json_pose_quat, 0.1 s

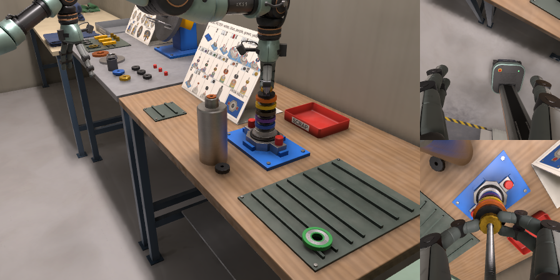R 659 -341 170, 0 0 -100, 85 52 0, 22, tips 0 -21 129, 12 18 130, -12 18 130. L 458 259 180, 0 0 -100, 0 -100 0, 126, tips 0 75 145, 12 -74 147, -12 -74 147. Base. Camera -168 -852 550, 66 58 -48, 64 -76 -3
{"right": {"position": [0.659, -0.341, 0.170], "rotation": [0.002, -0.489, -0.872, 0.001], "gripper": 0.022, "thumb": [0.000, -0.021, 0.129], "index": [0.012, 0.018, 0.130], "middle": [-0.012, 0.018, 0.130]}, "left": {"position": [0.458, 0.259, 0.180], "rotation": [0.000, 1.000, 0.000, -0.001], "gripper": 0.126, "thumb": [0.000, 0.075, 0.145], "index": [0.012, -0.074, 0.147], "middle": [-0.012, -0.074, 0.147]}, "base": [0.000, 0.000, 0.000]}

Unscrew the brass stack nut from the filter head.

{"right": {"position": [0.660, -0.341, 0.171], "rotation": [0.002, -0.260, -0.966, 0.001], "gripper": 0.007, "thumb": [0.000, -0.010, 0.124], "index": [0.012, 0.008, 0.125], "middle": [-0.012, 0.009, 0.126]}}
